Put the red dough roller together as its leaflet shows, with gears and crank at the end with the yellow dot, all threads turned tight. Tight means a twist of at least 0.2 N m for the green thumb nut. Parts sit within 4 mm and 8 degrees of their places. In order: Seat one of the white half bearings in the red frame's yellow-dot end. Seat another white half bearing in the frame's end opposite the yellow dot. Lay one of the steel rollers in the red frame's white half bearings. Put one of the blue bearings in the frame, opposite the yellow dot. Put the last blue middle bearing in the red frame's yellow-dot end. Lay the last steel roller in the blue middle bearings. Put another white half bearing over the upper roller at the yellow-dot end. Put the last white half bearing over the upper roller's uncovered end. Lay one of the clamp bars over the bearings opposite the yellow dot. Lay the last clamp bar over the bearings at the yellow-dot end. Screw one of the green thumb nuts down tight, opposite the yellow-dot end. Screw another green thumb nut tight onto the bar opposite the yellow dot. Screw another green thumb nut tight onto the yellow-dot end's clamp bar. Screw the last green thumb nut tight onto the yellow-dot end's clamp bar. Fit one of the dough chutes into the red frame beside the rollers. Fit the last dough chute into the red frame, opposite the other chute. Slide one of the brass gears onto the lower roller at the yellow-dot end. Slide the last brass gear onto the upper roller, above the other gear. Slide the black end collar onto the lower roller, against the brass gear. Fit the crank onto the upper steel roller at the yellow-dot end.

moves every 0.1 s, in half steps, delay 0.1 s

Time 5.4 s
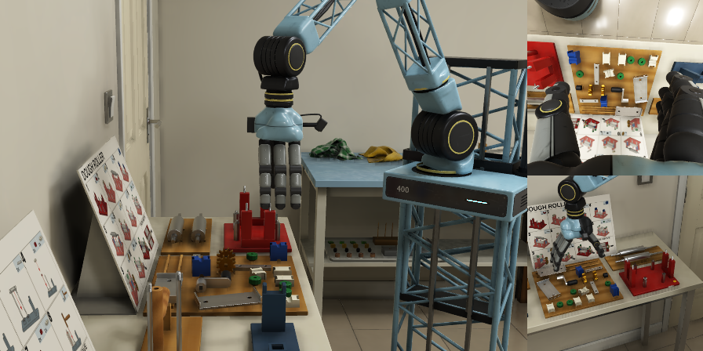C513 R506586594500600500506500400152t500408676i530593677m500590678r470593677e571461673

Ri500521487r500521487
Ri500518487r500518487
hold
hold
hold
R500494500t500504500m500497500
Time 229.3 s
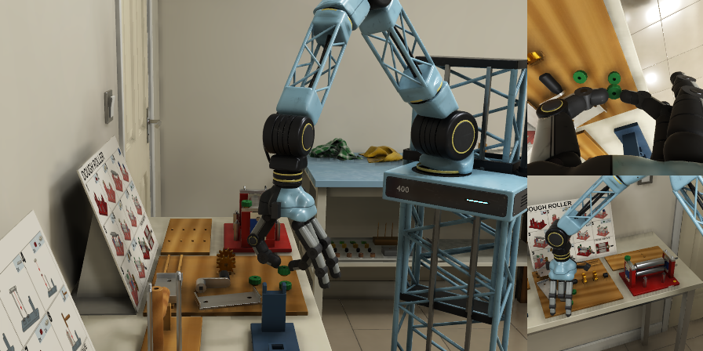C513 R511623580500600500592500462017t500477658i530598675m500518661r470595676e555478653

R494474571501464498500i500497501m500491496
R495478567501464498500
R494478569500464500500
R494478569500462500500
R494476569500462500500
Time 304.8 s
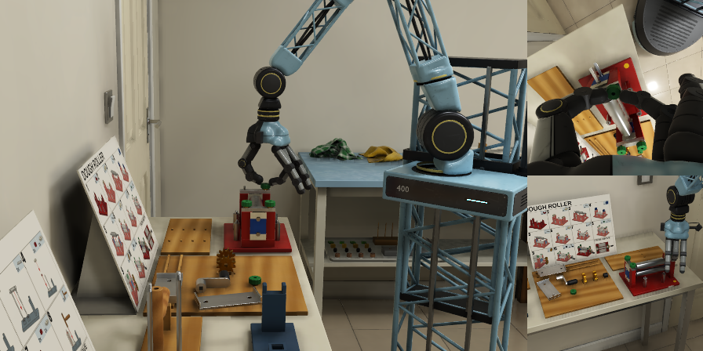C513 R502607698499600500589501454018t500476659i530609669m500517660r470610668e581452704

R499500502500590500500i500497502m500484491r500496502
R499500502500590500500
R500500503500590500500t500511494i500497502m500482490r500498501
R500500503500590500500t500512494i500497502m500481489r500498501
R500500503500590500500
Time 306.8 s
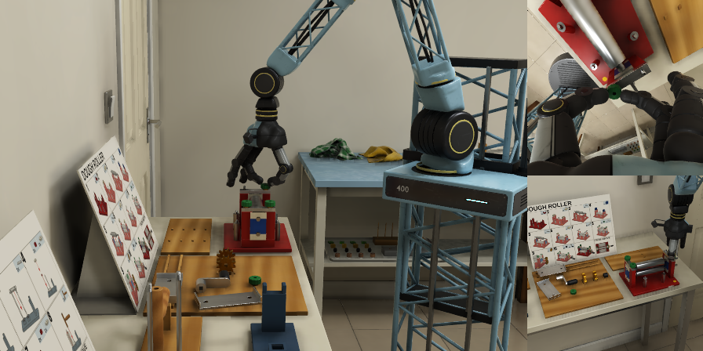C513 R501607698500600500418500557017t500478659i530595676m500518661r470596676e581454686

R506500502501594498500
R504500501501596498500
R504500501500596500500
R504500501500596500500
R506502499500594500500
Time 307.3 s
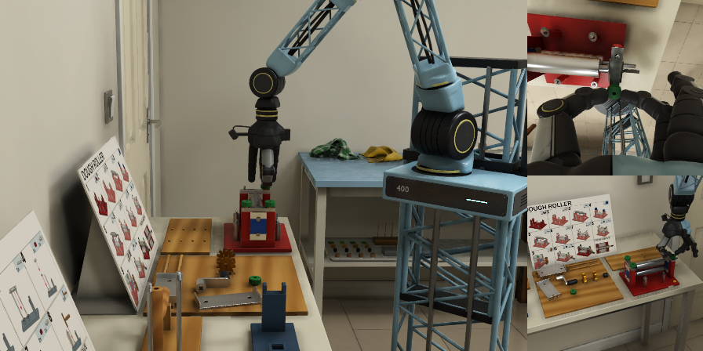C513 R501607698499600500500500600017t500477659i530595676m500518661r470596676e580455679

R504502498500582500500
R504500498500566500500
R503500500501554498500
R503502500501548498500
R503502500500546500500
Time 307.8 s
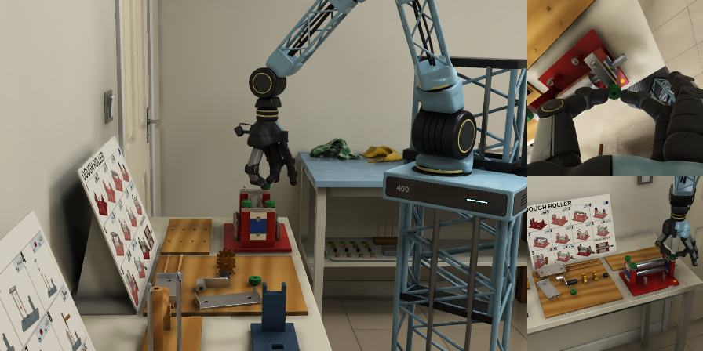C513 R501607698500600500561500580017t500477659i530595676m500518661r470596676e580457671

R501502498500546500500
R501502498500546500500
R501502498500546500500
R501502498500548500500
R501502498501548498500
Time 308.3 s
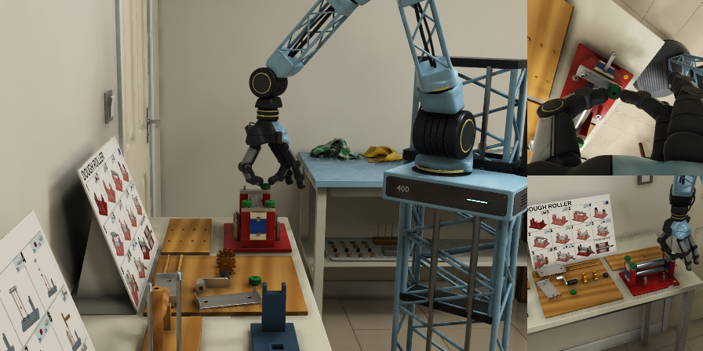C513 R501607698499600500586501551017t500477659i530595676m500518661r470596676e580459665

R501502498501546498500
R501502498500546500500
R498502499500548500500
R498502499500548500500
R498502499500548500500
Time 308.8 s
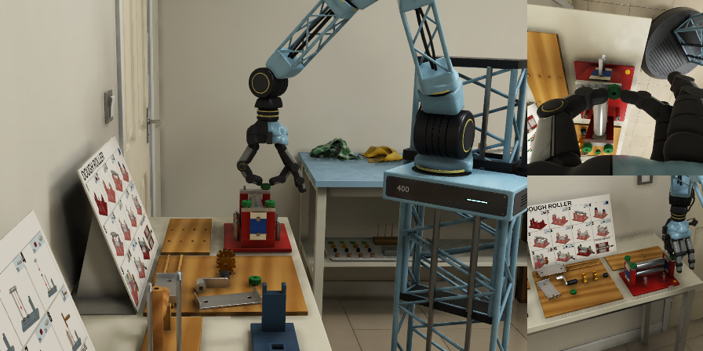C513 R501607698500600500600500505017t500477659i530595676m500518661r470596676e580462657

R498502499500546500500
R498502499500546500500
R498502499501548498500e490534442
R499502502501548498500e485554416
R498502499500546500500e485566406
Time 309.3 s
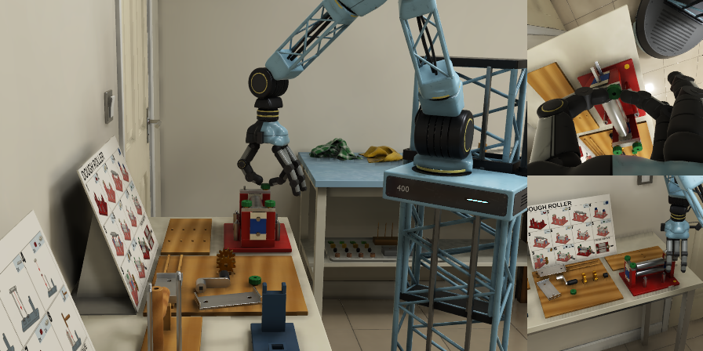C513 R502607698500600500593500463017t500477659i530595676m500518661r470596676e579467648

R498502499500534500500e487556428
R497502500500522500500e489540453
R499502502500514500500e490530466
R499500502500512500500e490528469
R499502502500514500500e491530472
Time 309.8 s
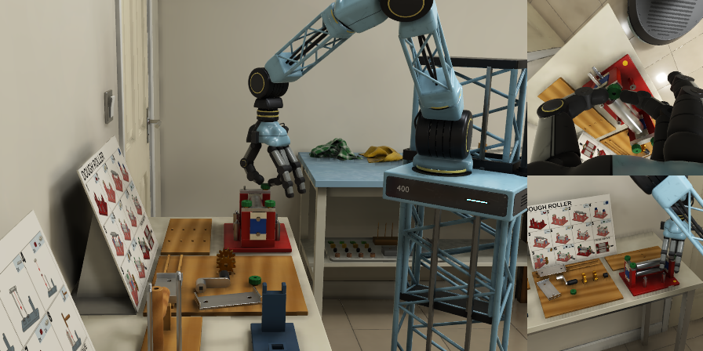C513 R502607698500600500581500442017t500478659i530595676m500518661r470596676e577479631

R499500502500512500500e491528474
R497500500500508500500
hold
hold
R500500500
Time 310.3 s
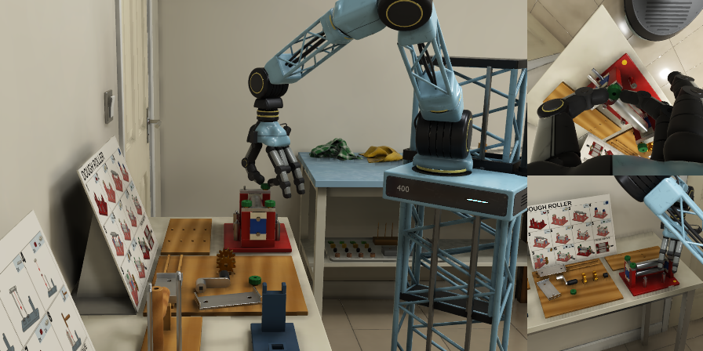C513 R502607698500600500577500436016t500478659i530595676m500517661r470596676e575484626

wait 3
Rt500512493i500499500m500478486r500499500
Rt500505497m500490495
Rt500499500i500501500m500499500r500501500
Ri500501500m500501500r500501500
Rt500499500
Rt500498500m500502500
Rt500497500m500503500
Rt500495500i500508496m500506500r500508496
Rt500498500i500517491r500517490
Ri500519489r500522486
Ri500516489
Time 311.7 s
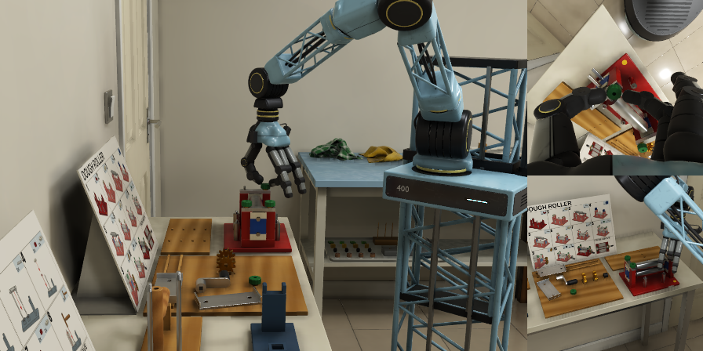C513 R502607698500600500577500436025t500474659i530600674m500522661r470600674e575484626

Rt500501499i500511491r500512491
Ri500509493m500500499r500507494
Ri500506495r500505496
hold
Rr500501499
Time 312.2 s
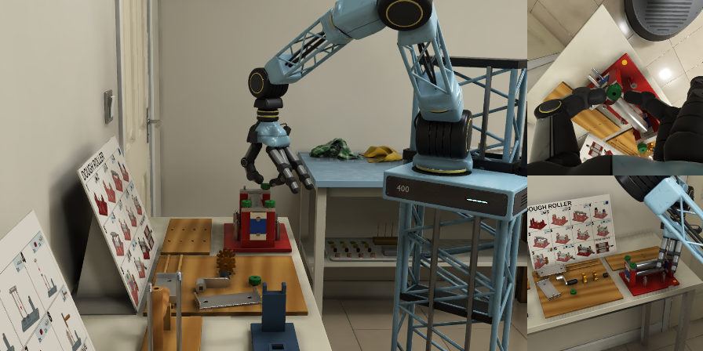C513 R502607698500600500577500436026t500474658i530623658m500524660r470623658e575484626

R499500502500484500500i500501499e495512489
R497500500500464500500r500500499e494514488
R497500500500438500500r500504497
R499500502500418500500r500503497
R500498503500408500500r500504497
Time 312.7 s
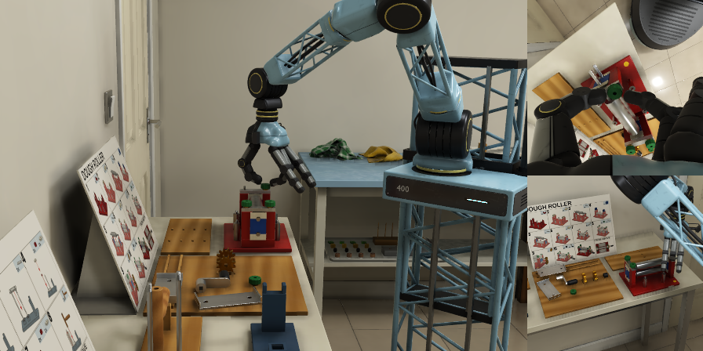C513 R501607698500600500590500457026t500474658i530625657m500524660r470621660e575484626

R500500500500406500500m500499500
R501500498500404500500t500504500m500496500
R502498501500406500500m500495500e513456558
R500498500500422500500t500504500m500495500
R501500498500442500500t500499500m500495500
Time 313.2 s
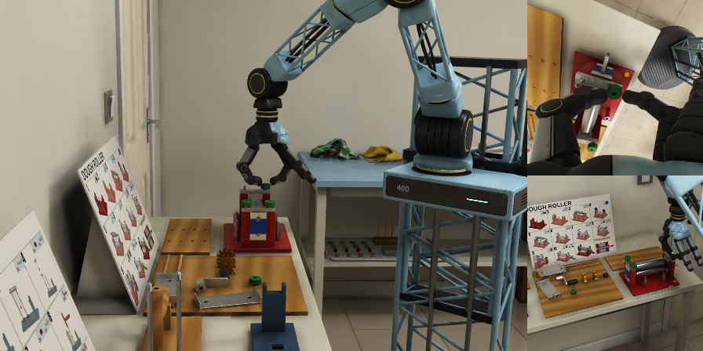C513 R501607698500600500594500533022t500476658i530625657m500522660r470624657e578471642

R500500500500466500500m500495500
Rt500503498i500498502m500495497r500499500
Rt500509495i500493506m500487492r500496503
Rt500514493i500493506m500479487r500493506
Ri500492506m500478486r500493505
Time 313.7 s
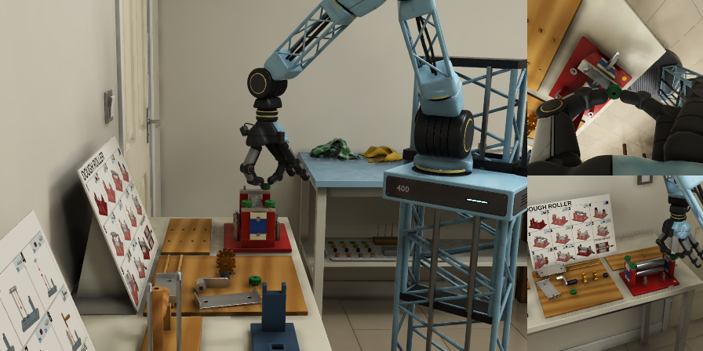C513 R501607698500600500576500565017t500477657i530623659m500518660r470620661e578467647

R500500500500516500500t500515493i500492506m500476486r500494504
R500500500500536500500i500492506r500495503
R500500500500546500500t500515492i500492505r500499501
R500500500500548500500i500492505m500476485
R500502500500540500500i500492505r500503498
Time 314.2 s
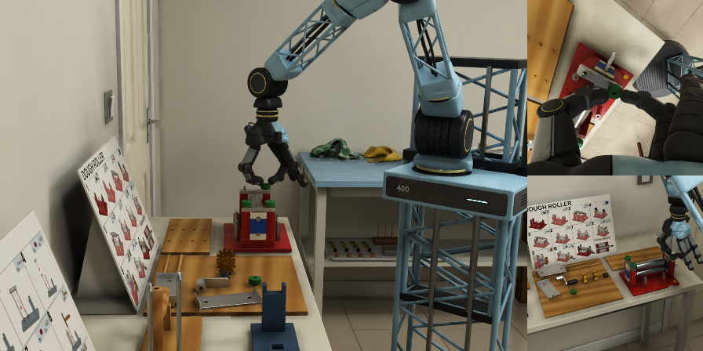C513 R501607698500600500587500548017t500478658i530610668m500518661r470605672e578470644

R500502500500526500500i500492505
R500502497500518500500
R500500500500496500500
hold
hold
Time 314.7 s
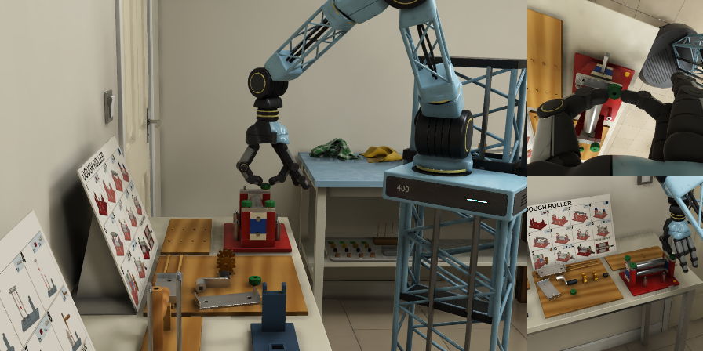C513 R501607698500600500595500531017t500478658i530600674m500518661r470605672e578472640

hold
hold
Rt500510495m500483491r500502499
Rt500502499m500496498r500501500
Rt500499500m500501500
hold
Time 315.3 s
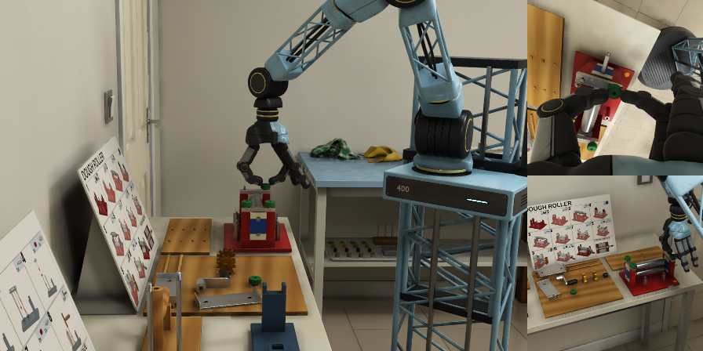C513 R501607698500600500594500533018t500477658i530600675m500518661r470606672e578472641

Rt500498500m500502500
Ri500503498m500503500r500503498
Rt500496500i500513492m500505500r500508494
Ri500518488r500510493
Ri500515489m500503499r500515488
Rt500499500i500512490r500514489
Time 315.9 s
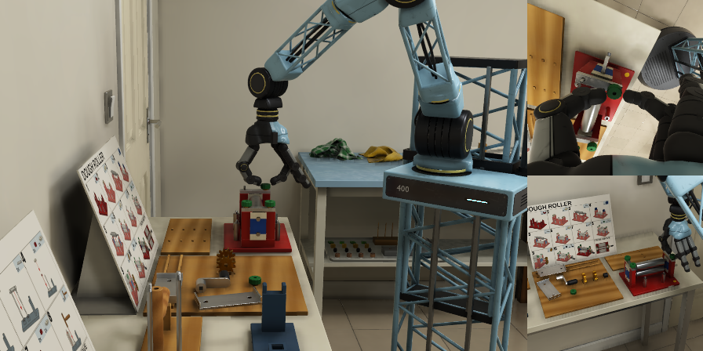C513 R501607698500600500594500533025t500474658i530611668m500523661r470608670e578472641

Ri500508493r500508493
Ri500506495r500506495
R500496500i500503498r500504497
R500482500i500502499
R500464497500498500500t500499500m500501500r500505496
